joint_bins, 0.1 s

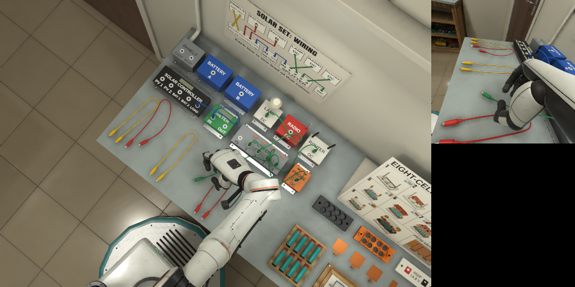R joints -1 24 106 25 77 -111, 513 175 40, -36 11 -93, 32 95 -1, 10, tips 24 44 155, 25 89 157, 8 62 105, -14 57 94, -30 55 84. Torso joints 431. Base. Camera 441 90 1404, 12 11 -99, 72 -70 1

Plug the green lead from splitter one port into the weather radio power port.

128 128 128 128 128 129 19 128 128 128 128 128 128 128 128 128 128 128 128 128 128 128 128 128 128 128
